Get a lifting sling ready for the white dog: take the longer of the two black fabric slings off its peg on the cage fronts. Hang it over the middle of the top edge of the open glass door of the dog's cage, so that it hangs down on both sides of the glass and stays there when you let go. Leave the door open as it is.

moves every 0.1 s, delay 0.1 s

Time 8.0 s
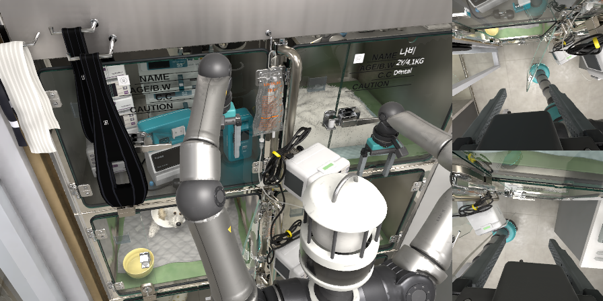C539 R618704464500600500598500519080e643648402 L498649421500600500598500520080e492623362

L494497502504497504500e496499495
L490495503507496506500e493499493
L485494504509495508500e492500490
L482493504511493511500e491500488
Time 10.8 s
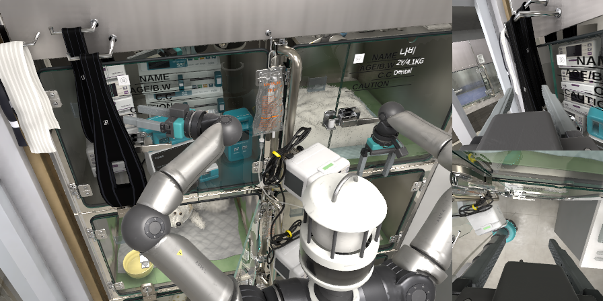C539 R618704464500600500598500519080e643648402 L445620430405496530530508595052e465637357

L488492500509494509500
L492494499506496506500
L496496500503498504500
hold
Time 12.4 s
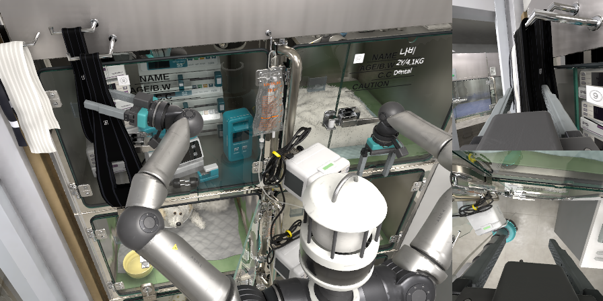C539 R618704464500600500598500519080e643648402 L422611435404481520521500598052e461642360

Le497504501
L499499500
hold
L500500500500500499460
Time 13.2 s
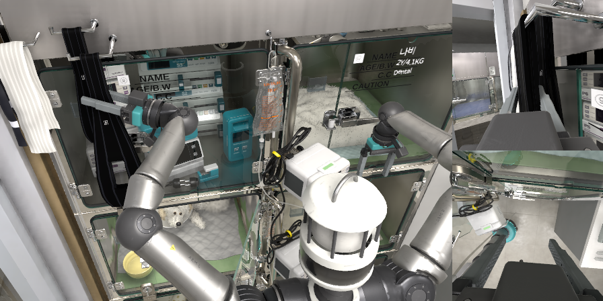C539 R618704464500600500598500519080e643648402 L420611436404481520521500598024e461643361

L500500500
hold
hold
hold
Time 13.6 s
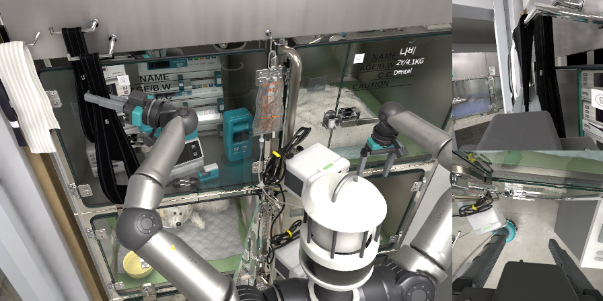C539 R618704464500600500598500519080e643648402 L420611436404481520521500598003e461642361

hold
hold
hold
L500497498
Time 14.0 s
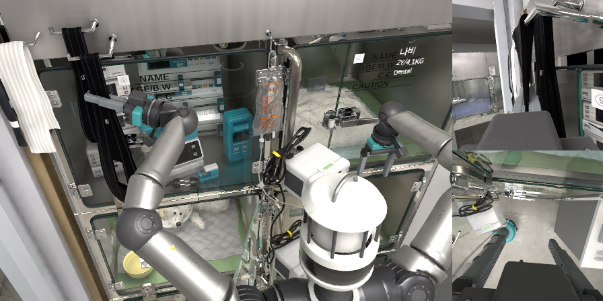C539 R618704464500600500598500519080e643648402 L420611435404481520521500598003e461642361

L500494496500501500500
L500489491
L501484487
L501477484500501500500
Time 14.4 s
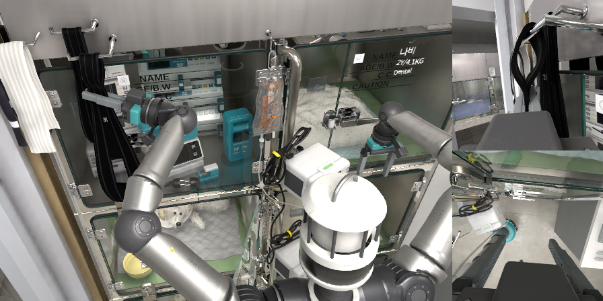C539 R618704464500600500598500519080e643648402 L421607432404481521522500598003e461642358

L501471483e499498492
L499467484500501500500e501497495
L497466488500502501500
L496464492
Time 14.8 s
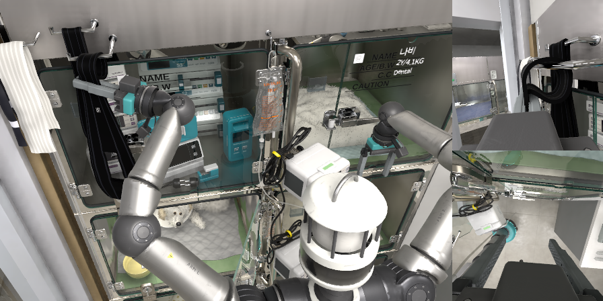C539 R618704464500600500598500519080e643648402 L420593426405481523524500597003e462640355

L494465495500502501500
L490467499500502501500
L486469501500503502500
L481475504501503502500
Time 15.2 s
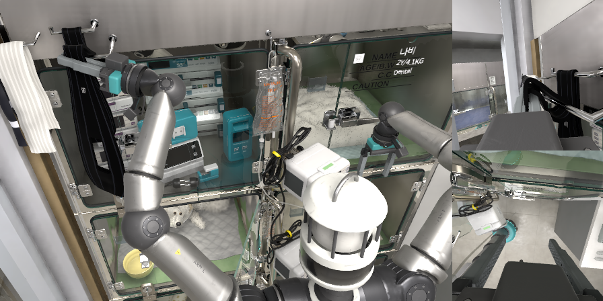C539 R618704464500600500598500519080e643648402 L416579425406480526527500596003e467635358

L478480504501503502500
L477485503500503502500
L478489501500503502500
L481492498
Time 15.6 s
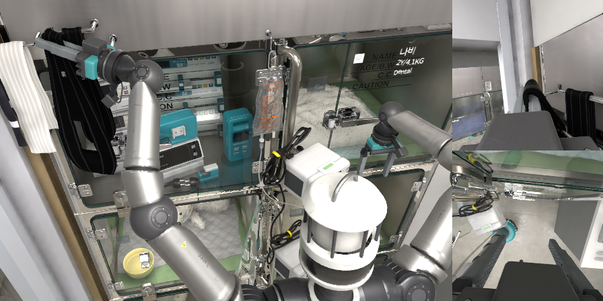C539 R618704464500600500598500519080e643648402 L405572426407477530531500595003e469635361

L483494497501502501500
L487494497501502501500
L489495495
L494497498500501500500
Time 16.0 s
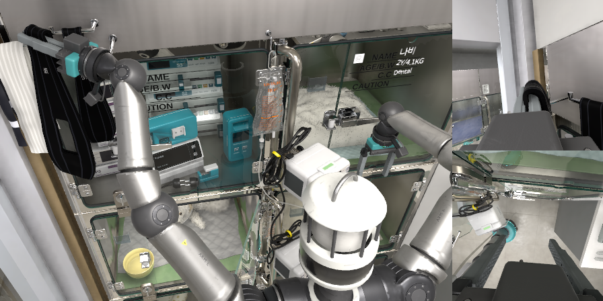C539 R618704463500600500598500519080e643648402 L400570424408476532533500595003e470635363

L496499500
hold
hold
hold
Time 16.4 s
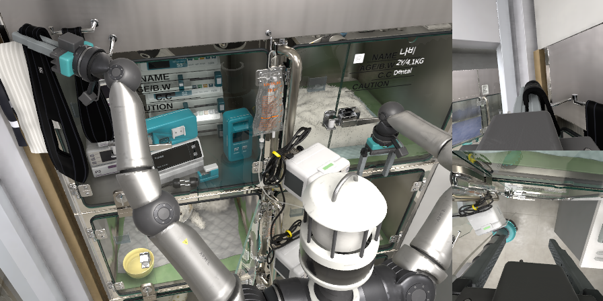C539 R618704464500600500598500519080e643648402 L399570424408476532533500594003e470635363

hold
hold
hold
hold
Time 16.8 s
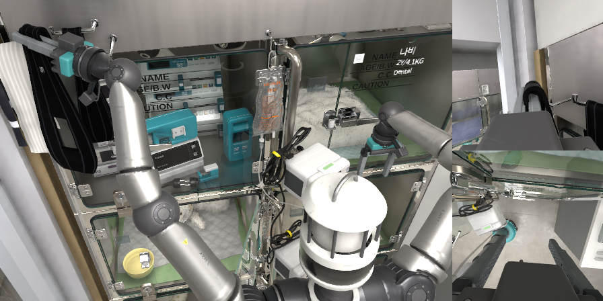C539 R618704464500600500598500519080e643648402 L399570424408476532533500594003e470635363

hold
hold
hold
hold
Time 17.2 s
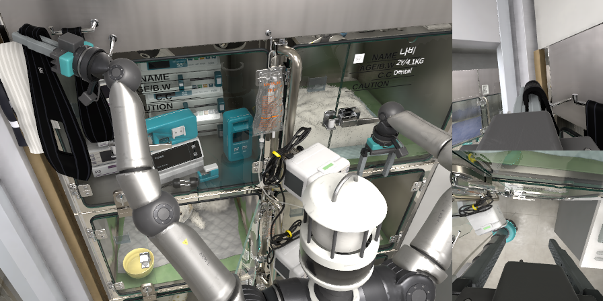C539 R618704464500600500598500519080e643648402 L399570424408476532533500594003e470635363

hold
hold
hold
hold
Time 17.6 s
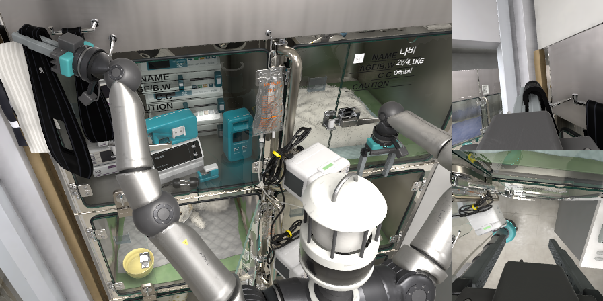C539 R618704464500600500598500519080e643648402 L399570424408476532533500594003e470635363

hold
hold
hold
hold
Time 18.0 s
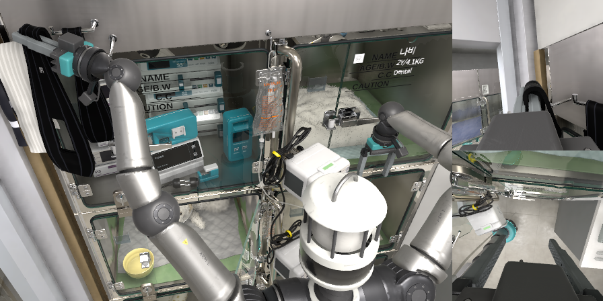C539 R618704464500600500598500519080e643648402 L399570424408476532533500594003e470635363

hold
hold
hold
hold
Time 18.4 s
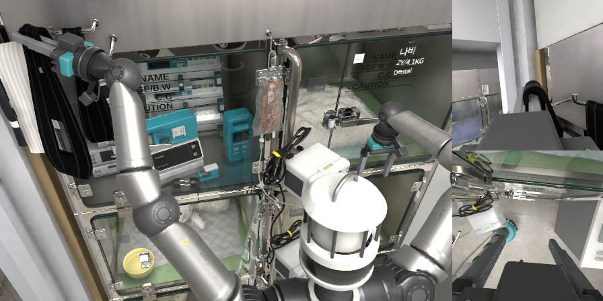C539 R618704464500600500598500519080e643648402 L399570424408476532533500594003e470635363

hold
hold
hold
hold
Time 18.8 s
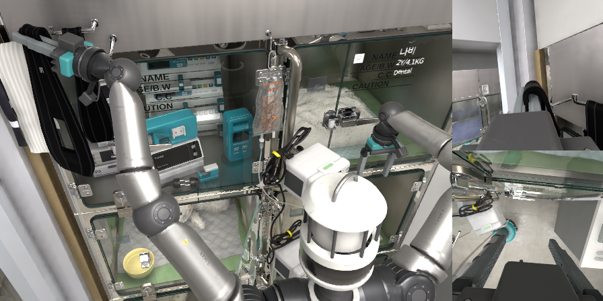C539 R618704464500600500598500519080e643648402 L399570424408476532533500594003e470635363

hold
hold
hold
hold
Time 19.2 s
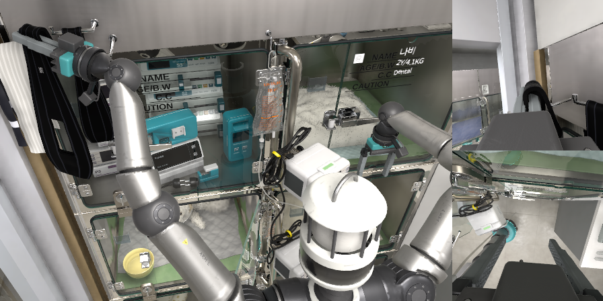C539 R618704464500600500598500519080e643648402 L399570424408476532533500594003e470635363

hold
hold
hold
L502500498501501500500
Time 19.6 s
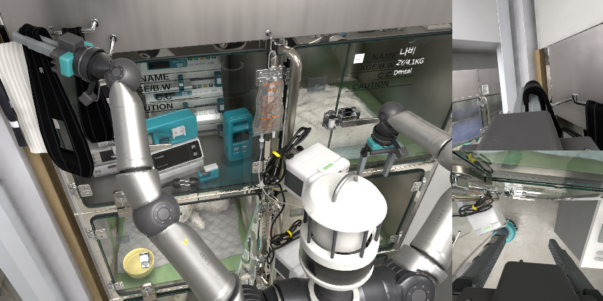C539 R618704464500600500598500519080e643648402 L399570424408476532533500594003e470635363

L503500495501503500500
L505500491502504499500
L507500488503506497500
L511501485504508494500
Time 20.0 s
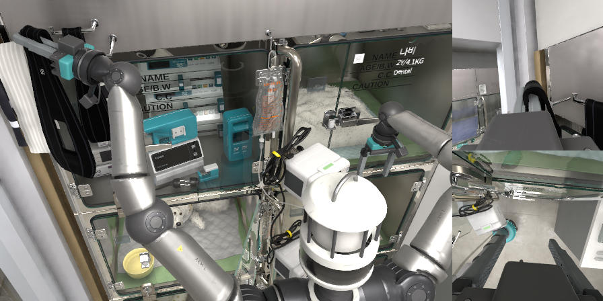C539 R618704464500600500598500519080e643648402 L402570421410477536538496592003e466636357

L516504484505511493500
L522509487506513492500
L527515491507514490500e484514483
L530519497507514489500e484517492
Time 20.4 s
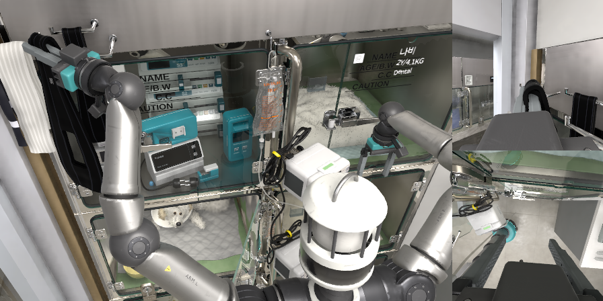C539 R618704463500600500598500519080e643648402 L412574415416484552554481582003e460640348

L532522503507514488500e484518499
L533524507507514488500e486517502
L534525508507513488500e488516504
L535526508506513488500e490514502
